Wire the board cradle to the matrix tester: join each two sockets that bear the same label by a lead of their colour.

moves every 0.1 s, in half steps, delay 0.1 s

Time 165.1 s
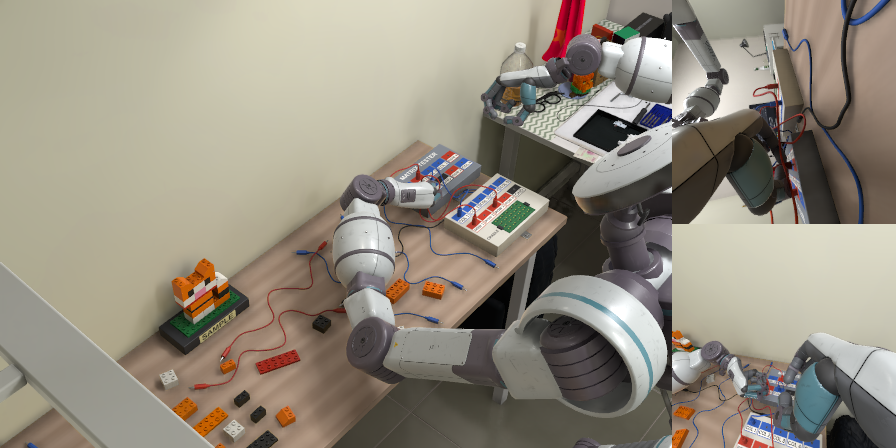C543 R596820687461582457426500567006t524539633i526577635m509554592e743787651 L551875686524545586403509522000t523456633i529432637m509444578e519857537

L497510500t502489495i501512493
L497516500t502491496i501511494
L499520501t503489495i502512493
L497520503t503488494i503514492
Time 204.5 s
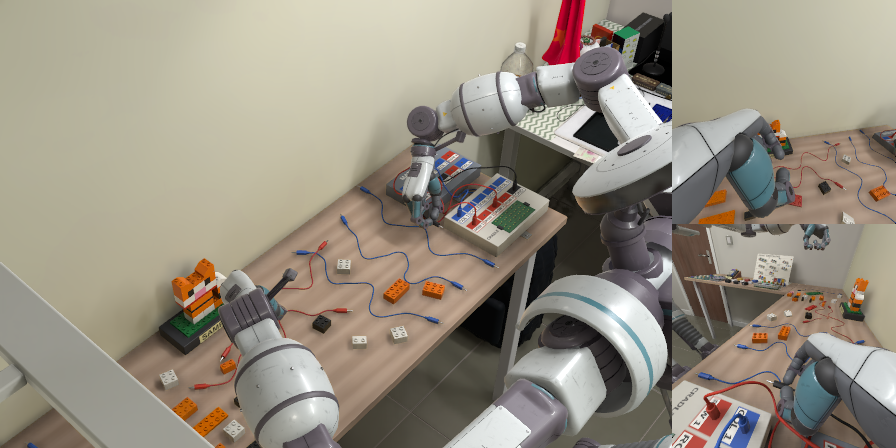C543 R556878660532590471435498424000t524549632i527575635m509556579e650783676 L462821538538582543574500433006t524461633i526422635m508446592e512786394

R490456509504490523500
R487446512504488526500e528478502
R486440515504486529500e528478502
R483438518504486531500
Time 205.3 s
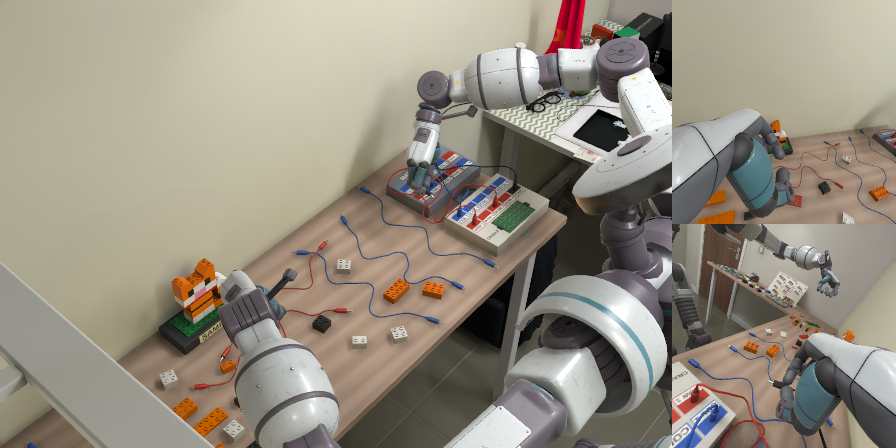C543 R549855668497598481455482412000t524549632i527575635m509556579e661778677 L462820538538582543574500433006t524461633i526422635m508446592e512786394

R487452539504486531500
R491454543505486530500t500503499
R495458548507486532500
R499464552505486533500
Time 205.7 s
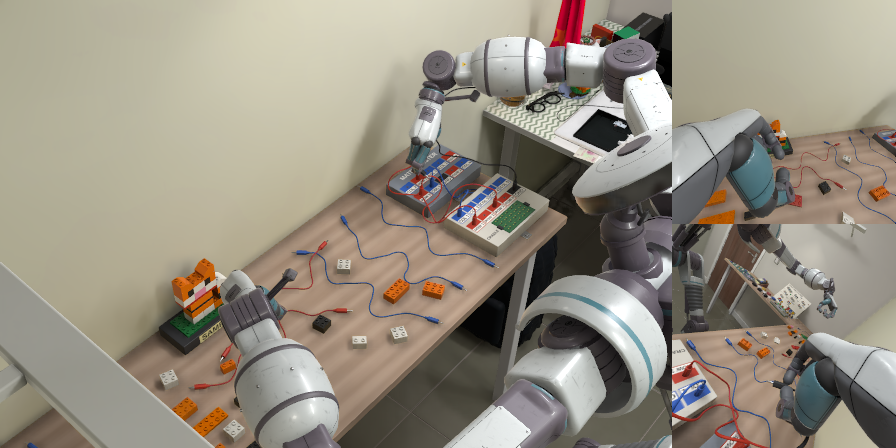C543 R546845677476596484470477408000t524549632i527575635m509556579e665780677 L462821538538582543574500433006t524461633i526422635m508446592e512786394

R503468554504486531500e516506499
R511476554505486530500
R520482552507486532500
R536498546507486532500
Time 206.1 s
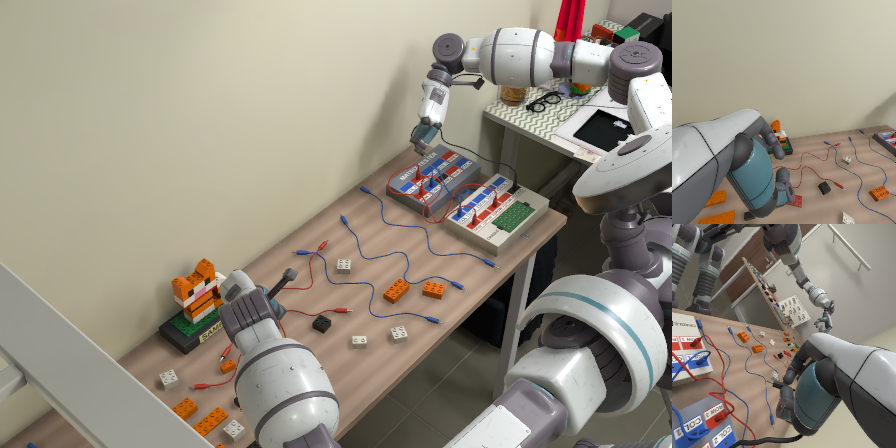C543 R547839688456588484485475404000t524549632i527575635m509556579e669782677 L461821538538582543574500433006t524461633i526422635m508446592e512786394

R546506536507486532500
R556514530505486530500
R563522519505484530500
R564526515505484530500t501504499i501496499
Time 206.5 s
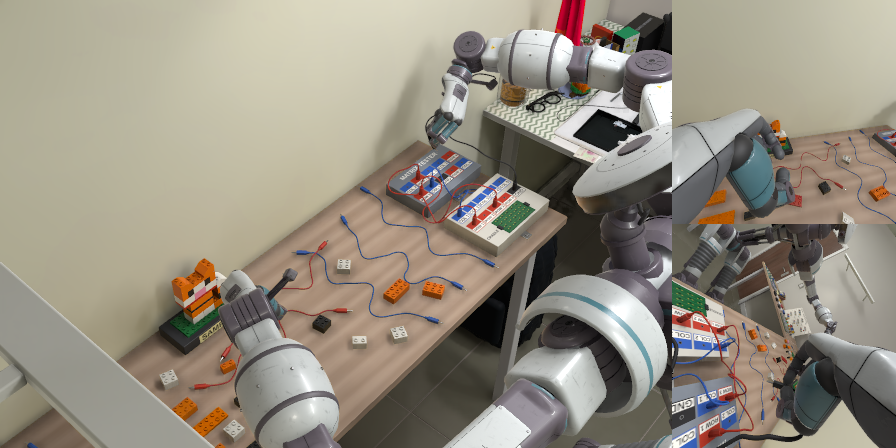C543 R558841694439577482501478402000t524549632i527575635m509556579e681788677 L462820538538582543574500433006t524461633i526422635m508446592e512786394

R563528510504486531500t501503499i501497499
R555530510504486531500
R543532512507486532500t500504498i500496498e534520493
R520534517507486532500t500503499i500497499
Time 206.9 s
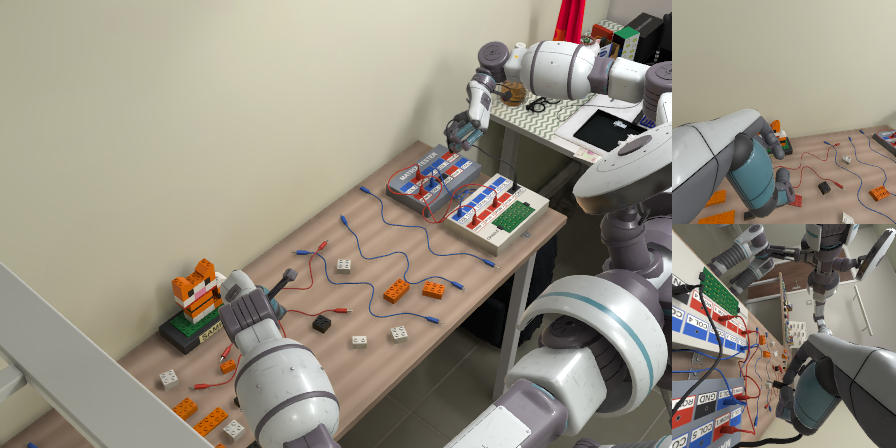C543 R569847697425562478516484403000t524549633i527575635m509556579e691794675 L462820538538582543574500433006t524461633i526422635m508446592e512786394

R496534520505486530500
R476538521504486526500t501504498i501496498
R468538521504488523500
R474544516503492516500t501503498
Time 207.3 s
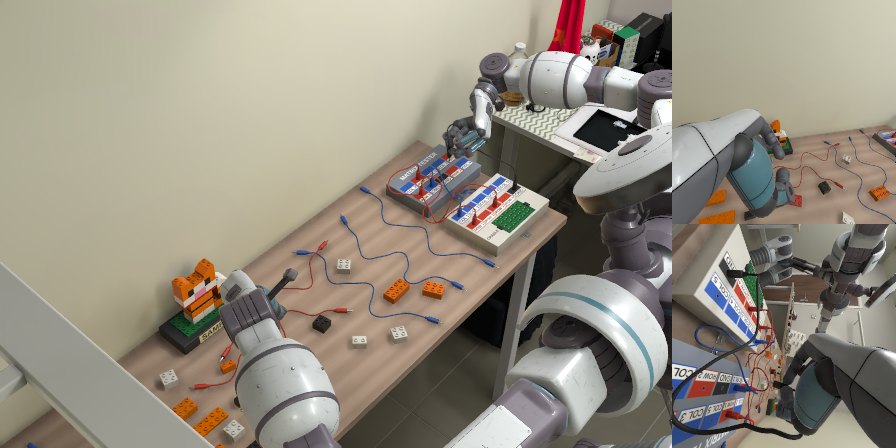C543 R565853701416547471528492404000t524549633i527575635m509556579e684800676 L462821538538582543575500433006t524461633i526422635m508446592e512786394

R482550510501496510500t501504498
R491552505501500504500t500503499
R499550501
R501536501
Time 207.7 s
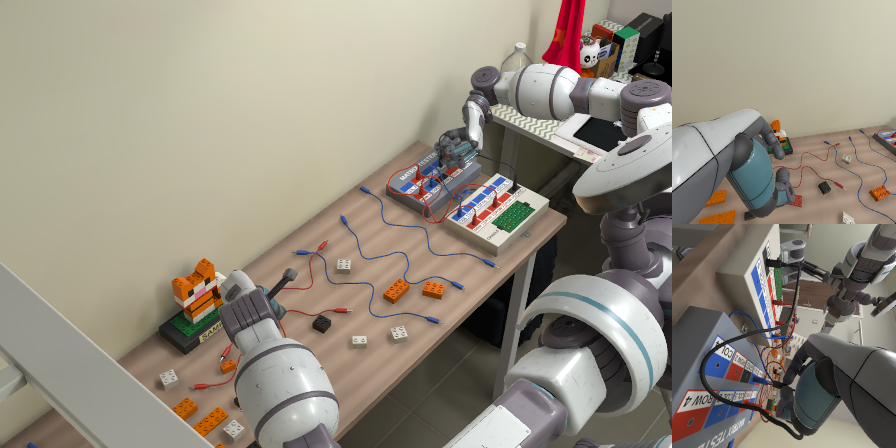C543 R563864702415543470530494405000t524549633i527574635m509556579e679806675 L462821538538582543574500433006t524461633i526422635m508446592e512786394

R500526500
R499514499
hold
R500502500
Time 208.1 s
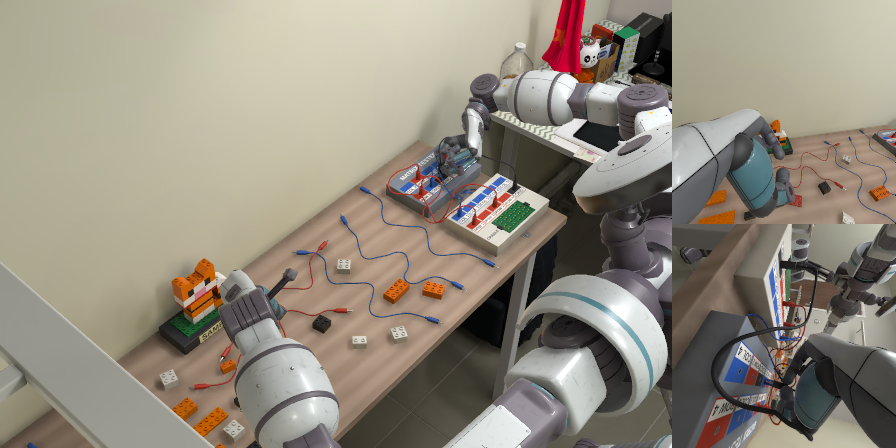C543 R563867702415543471530494405000t524549633i527574635m509556579e678808675 L462820538538582543574500433006t524461633i526422635m508446592e512786394

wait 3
R504504502500500503500
R507506505500500506500
R507510505498500504500e500502500
R504512504498500504500e491502502
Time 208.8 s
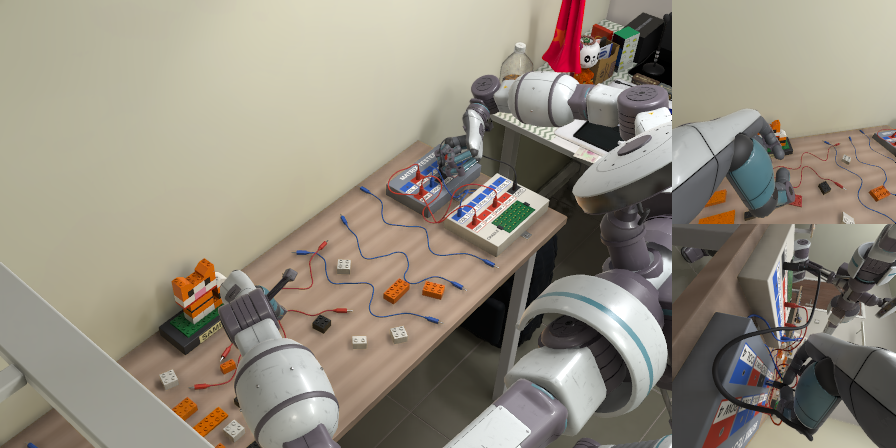C543 R564868703414541471530495405000t524549633i527574635m509556579e678809675 L462821538538582543574500433006t524461633i526422635m508446592e512786394

R501512501e493504501
R500508500e496504501
Re499504501
R500504500t501504498
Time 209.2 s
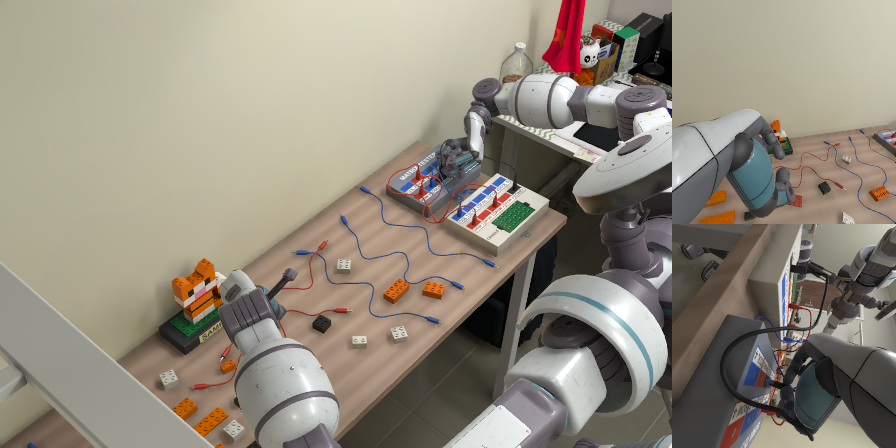C543 R564870703413540470530495405000t523549633i527574635m509556579e678809675 L462821537538582543574500433006t524461633i526422635m508446592e512786394

Rt502505498i501495498
Rt502506497i501494497
Rt502507497i501493497
Rt502508496i501492496
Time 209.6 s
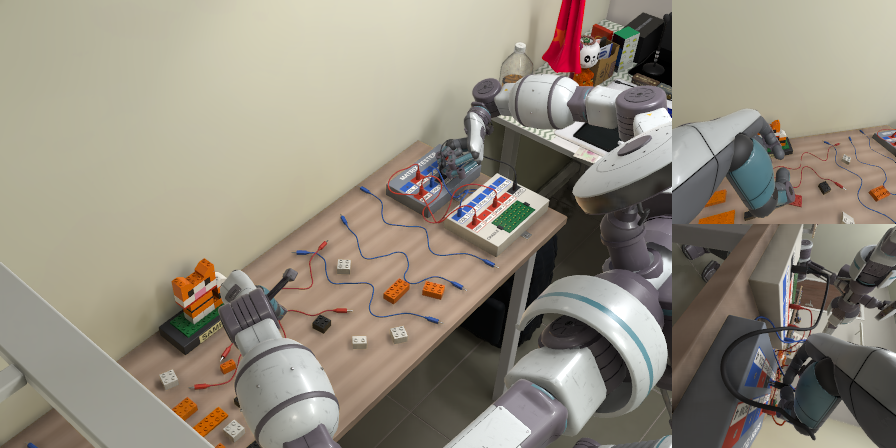C543 R564870703413540470530495405000t524549633i527574635m509556579e678809675 L462820538538582543574500433006t524461633i526422635m508446592e512786394

hold
R500502500
hold
hold
